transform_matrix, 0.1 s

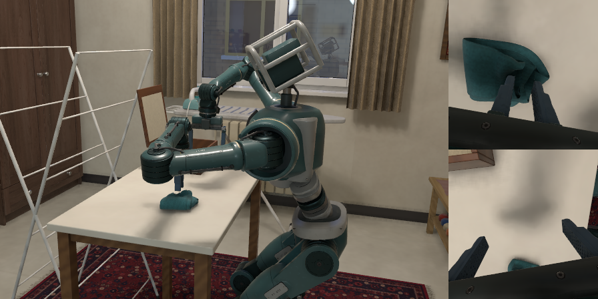R 332 -113 149, 1 0 -100, -99 -13 -1, 110. L 366 92 56, 0 1 -100, 12 -99 -1, 27. Base. Camera -142 1445 550, 24 -94 -24, -97 -26 3
right matrix: 0.133 -0.991 0.011 0.332 -0.991 -0.133 0.002 -0.113 -0.001 -0.011 -1.000 0.149; gripper: 0.110
left matrix: 0.993 0.116 -0.004 0.366 0.116 -0.993 0.005 0.092 -0.003 -0.006 -1.000 0.056; gripper: 0.027
base: 0.000 0.000 0.000

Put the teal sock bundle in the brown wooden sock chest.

right matrix: 0.135 -0.991 0.011 0.333 -0.991 -0.135 0.002 -0.112 0.000 -0.011 -1.000 0.149
left matrix: 0.993 0.117 -0.005 0.367 0.117 -0.993 0.004 0.085 -0.004 -0.005 -1.000 0.061; gripper: 0.042
